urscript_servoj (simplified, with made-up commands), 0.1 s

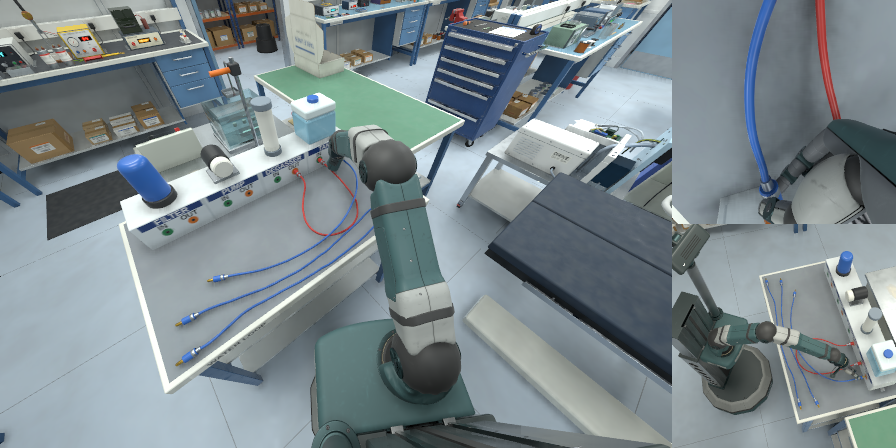R joints -7 48 73 20 -143, 822 60 53, 92 -26 -31, -16 47 -87, 2, tips 19 36 123, 16 61 125, 7 45 63. Torso joints 537. Base. Camera 14 164 632, 61 -7 -79, -11 -99 0
servoj([-0.1207, 0.8351, 1.2671, 0.3498, -2.4909])
rq_move(249)
set_thumb([0.019, 0.036, 0.123])
set_index([0.016, 0.061, 0.125])
set_middle([0.007, 0.045, 0.063])
set_torso([0.537])
set_base([0.000, 0.000, 0.0000])

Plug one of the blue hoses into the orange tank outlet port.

servoj([-0.1212, 0.8544, 1.2301, 0.3730, -2.4865])
rq_move(255)
set_thumb([0.020, 0.066, 0.108])
set_index([0.022, 0.028, 0.107])
set_base([0.000, 0.000, -0.0004])
